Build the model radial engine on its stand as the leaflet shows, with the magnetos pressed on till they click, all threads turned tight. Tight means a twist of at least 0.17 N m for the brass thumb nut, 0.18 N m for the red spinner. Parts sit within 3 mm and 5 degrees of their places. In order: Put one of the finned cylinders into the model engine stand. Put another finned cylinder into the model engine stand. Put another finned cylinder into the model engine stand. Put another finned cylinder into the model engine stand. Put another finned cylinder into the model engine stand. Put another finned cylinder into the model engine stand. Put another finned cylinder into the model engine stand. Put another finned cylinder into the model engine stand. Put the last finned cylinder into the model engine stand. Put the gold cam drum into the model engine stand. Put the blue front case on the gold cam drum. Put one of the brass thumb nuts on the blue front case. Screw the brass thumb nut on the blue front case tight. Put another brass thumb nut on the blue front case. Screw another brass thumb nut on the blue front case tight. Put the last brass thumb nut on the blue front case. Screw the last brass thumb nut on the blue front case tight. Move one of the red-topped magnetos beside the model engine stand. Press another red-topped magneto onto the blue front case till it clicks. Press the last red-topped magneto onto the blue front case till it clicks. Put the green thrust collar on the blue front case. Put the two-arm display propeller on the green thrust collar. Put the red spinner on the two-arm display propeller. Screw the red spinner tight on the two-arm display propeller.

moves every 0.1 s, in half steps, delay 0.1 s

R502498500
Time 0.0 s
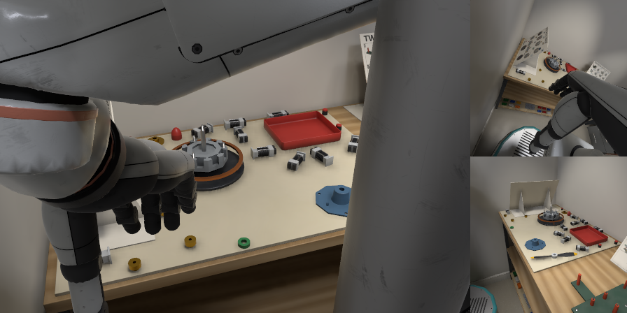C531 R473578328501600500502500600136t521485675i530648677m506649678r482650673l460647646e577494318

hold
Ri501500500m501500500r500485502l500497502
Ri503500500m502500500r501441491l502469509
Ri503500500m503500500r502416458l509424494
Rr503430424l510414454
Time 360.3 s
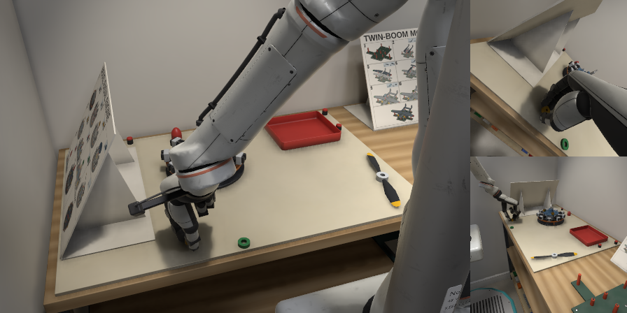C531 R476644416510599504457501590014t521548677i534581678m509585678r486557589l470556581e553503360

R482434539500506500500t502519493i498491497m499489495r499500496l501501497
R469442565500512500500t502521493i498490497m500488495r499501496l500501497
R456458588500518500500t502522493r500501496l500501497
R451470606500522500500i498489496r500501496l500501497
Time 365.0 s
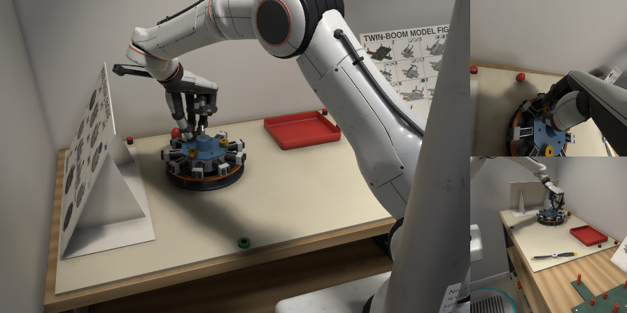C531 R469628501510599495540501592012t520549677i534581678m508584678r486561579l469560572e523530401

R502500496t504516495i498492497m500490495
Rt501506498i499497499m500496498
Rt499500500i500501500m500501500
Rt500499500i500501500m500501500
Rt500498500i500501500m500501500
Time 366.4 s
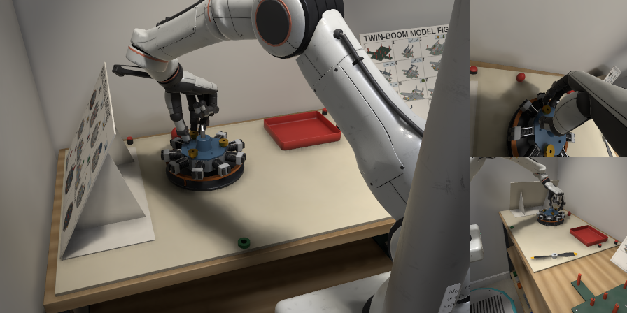C531 R469629500508600496541500591037t521538677i534596678m509596678r486557589l469557581e524530400

R508492500504506510500r500500503l501500502
R504494500r500500503l501500502
R504496498502500502500l501499501
R502498498l500499501
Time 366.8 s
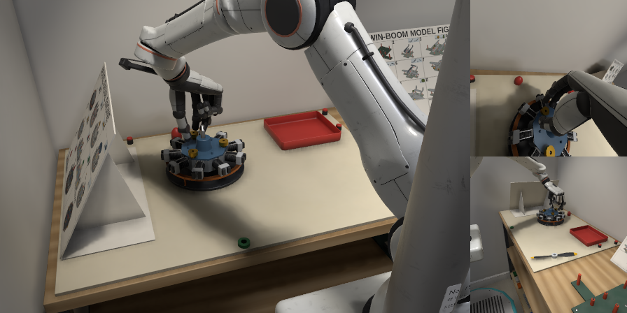C531 R470627501501600498545501589036t521538677i533595678m509595678r486557593l470556584e526527399

hold
R500498502
R495498520l501500500
R492498540
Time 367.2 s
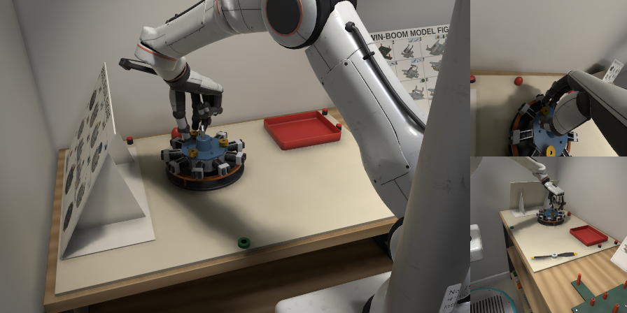C531 R470627501501600499545500589036t521538677i533595678m509595678r486557594l469555584e526527399

R502500546
R516498543
R537498526
R548498508t498505499
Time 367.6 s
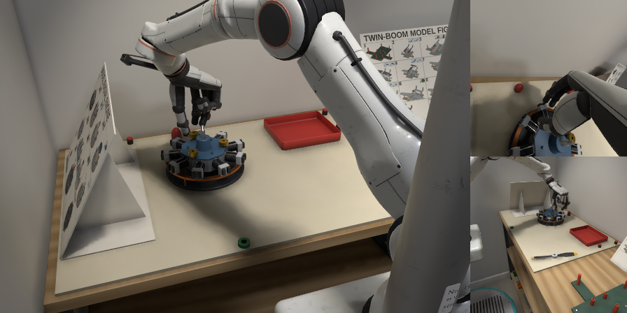C531 R470627510501600499545501589039t523534677i533595678m509595678r486557594l470556584e525532404

R547498484t494505499
R538500462t488503499
R510498452t491497500
R486500453t493493501
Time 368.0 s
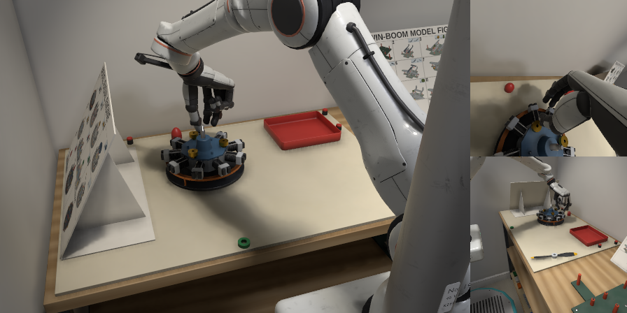C531 R478627509500600499545500589029t524545675i533595678m509595678r486557594l470556584e529527402

R469500471t498495501
R460500490t502495501
R465500512t503497501
R477498529t505499501
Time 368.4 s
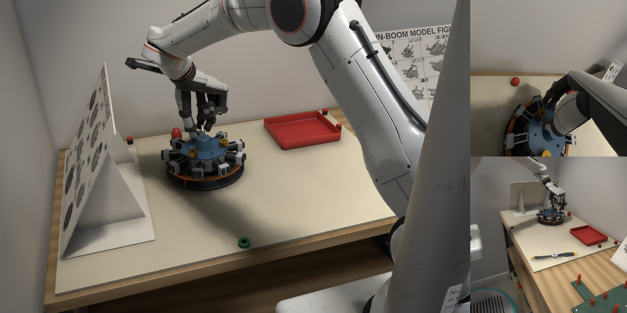C531 R472627503501600499545500589037t516537676i533595678m509595678r486557594l470556584e527527400

R498498538
R518498539t504503500
R537498528t502505499
R548498510t499507499
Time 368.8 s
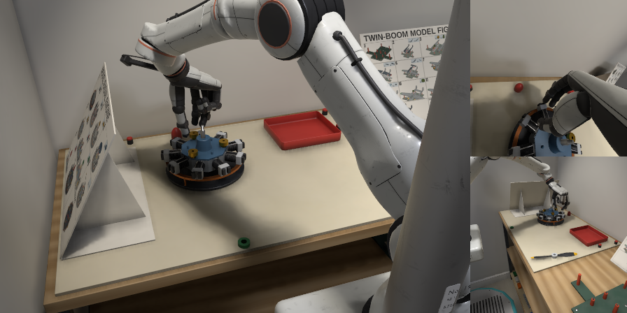C531 R470628510501600499545501589042t523532678i533595678m509595678r486557594l470556584e525532404

R547498484t495506499
R538500464t490504499
R512498453t490498500
R486500453t492493501
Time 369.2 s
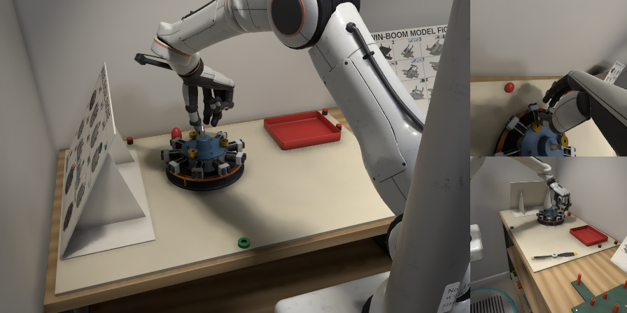C531 R478627509500600499545500589028t526546675i533595678m509595678r486557594l470556584e529527402

R467498468t496492501
R461500488t500491501
R463502510t503492501
R473500529t505496501
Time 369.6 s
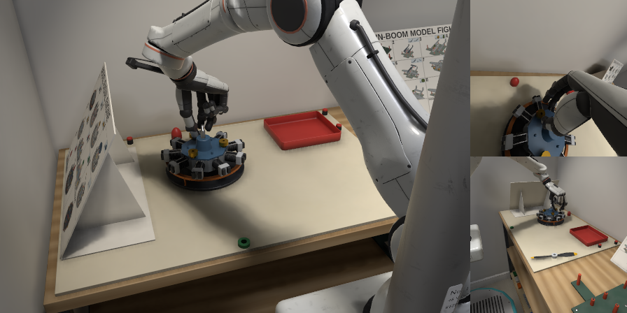C531 R472627503501600499545500589035t515539676i533595678m509595678r486557594l470556584e527526399

R496500540t505499501
R516498541t504502500
R537498526t502504500
R548498508t500507499
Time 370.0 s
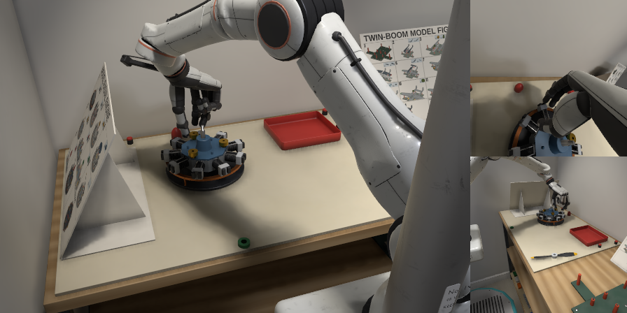C531 R469628510501600499545501589043t523531677i533595678m509595678r486557594l470556584e524533405

R547498482t496507499
R538500462t490506499
R514498451t487498500
R486500453t490493501
